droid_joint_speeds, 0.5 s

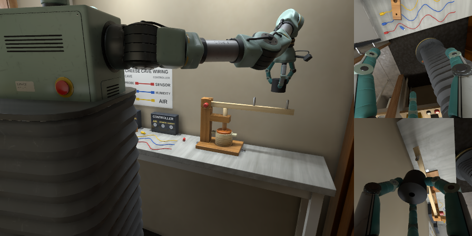R joints 80 63 -40 48 110 -133 -90, 497 -673 1183, 20 -1 -98, -41 91 -9, 50, tips 0 -32 146, 30 18 147, -28 16 147. L joints 105 34 -84 111 -116 123 -54, 432 133 1217, 0 0 -100, 0 -100 0, 142, tips 0 82 147, 71 -41 147, -71 -41 147. Torso joints 490. Base. Camera -507 -409 1296, 94 18 -28, 18 -98 -1

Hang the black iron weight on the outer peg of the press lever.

[0.05, 0.00, 0.03, -0.21, -0.17, 0.09, -0.21, 0.75, 0.000, 0.000, 0.000, 0.001, -0.003, 0.000, 0.001, 0.003, 0.000, 0.00, 0.00, 0.00, 0.00, 0.00, 0.00, 0.00, 0.00, 0.000, 0.000, 0.000, 0.000, 0.000, 0.000, 0.000, 0.000, 0.000, 0.000, 0.000, 0.000, 0.000]
